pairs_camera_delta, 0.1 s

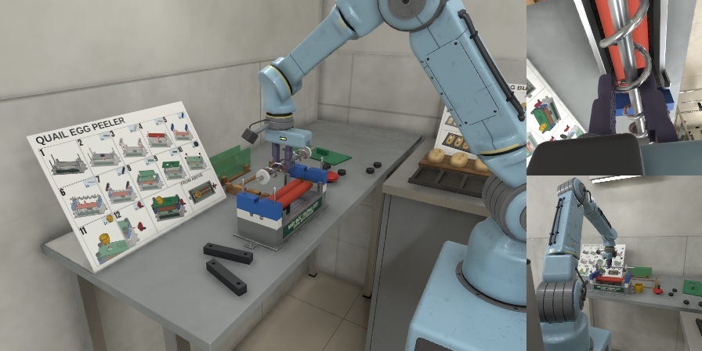R 36 -32 911, 0 92 38, 83 22 -52, 20. Base. Camera 474, 0 -93 -38

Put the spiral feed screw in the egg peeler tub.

position x=+0 y=+11 z=+2 rotation rx=-0.1 ry=+0.0 rz=-0.2 grip=-19 | base forward=+0 left=+0 turn_left=+0.0
